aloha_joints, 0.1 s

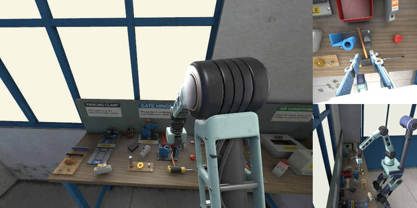R joints -15 20 -14 116 6 46 -8, 450 23 940, -1 0 -100, 11 -99 0, 32. Torso joints 340. Base. Camera 12 133 1505, 89 -2 -47, -2 -100 0
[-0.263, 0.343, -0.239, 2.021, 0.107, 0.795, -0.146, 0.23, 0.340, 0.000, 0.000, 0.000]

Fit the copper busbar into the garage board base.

[-0.256, 0.357, -0.234, 2.026, 0.114, 0.776, -0.158, 0.14, 0.340, 0.000, 0.000, 0.000]
